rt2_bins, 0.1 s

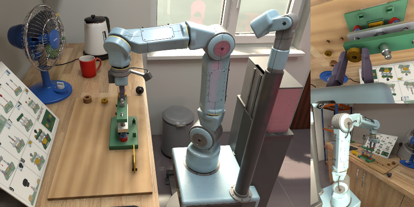R 399 51 155, 0 0 -100, -1 100 0, 29. Base. Camera 358 889 664, -8 -84 -54, -100 8 1

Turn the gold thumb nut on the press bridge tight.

0 130 127 128 129 128 91 187 128 128 128
